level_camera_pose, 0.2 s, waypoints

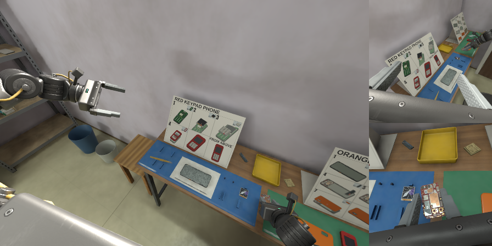R 354 691 228, 16 71 68, 97 0 -23, 38. L -250 351 475, 92 38 14, 4 26 -97, 110. Camera 775, 0 70 71, 100 0 0
R589673307516571568597500477038 L437588369592538514504526403110

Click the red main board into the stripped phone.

R589670307516571568597500477035
